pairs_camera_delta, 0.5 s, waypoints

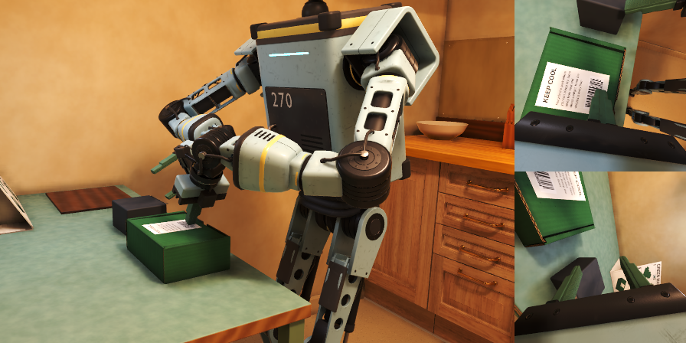R -242 29 1222, -74 54 -40, -37 -83 -42, 69. L -153 108 1095, -31 75 58, 83 -8 55, 0. Base. Camera 1205, 2 -98 -19

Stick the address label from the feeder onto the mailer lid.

R: position x=+0 y=+0 z=+0 | L: position x=+10 y=-19 z=-12 rotation rx=-1.2 ry=+0.0 rz=-0.4 grip=+19 | base forward=+0 left=+0 turn_left=+0.0
